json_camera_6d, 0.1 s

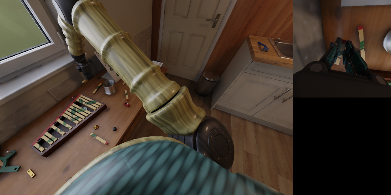R -493 -177 901, -11 53 84, 72 63 -30, 16. Base. Head -46 49. Camera 1394, 0 -65 -76
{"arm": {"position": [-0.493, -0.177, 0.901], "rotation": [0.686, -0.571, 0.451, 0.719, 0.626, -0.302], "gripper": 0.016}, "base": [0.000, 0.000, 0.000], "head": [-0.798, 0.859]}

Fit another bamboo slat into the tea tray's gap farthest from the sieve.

{"arm": {"position": [-0.502, -0.147, 0.857], "rotation": [0.548, -0.667, 0.505, 0.831, 0.505, -0.234], "gripper": 0.009}, "base": [0.000, 0.000, -0.001], "head": [-0.798, 0.859]}
